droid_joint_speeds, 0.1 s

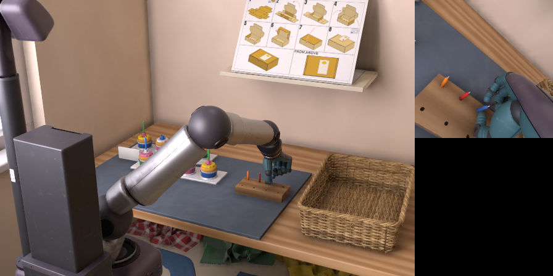R joints 66 46 58 89 -37 31 -6, 603 -210 44, 0 0 -100, 100 6 0, 9, tips 18 30 107, 18 64 107, 7 43 74, -10 40 66, -21 39 60. Torso joints 522. Camera -892 -821 830, 81 46 -37, 49 -87 -2

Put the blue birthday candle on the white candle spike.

[0.00, 0.01, -0.02, 0.02, -0.01, -0.03, 0.00, 0.98, 0.000, 0.000, 0.000, 0.000, 0.000, 0.000, 0.000, 0.000, 0.000, 0.000, 0.000, 0.000, 0.000, 0.000, 0.000, 0.000]
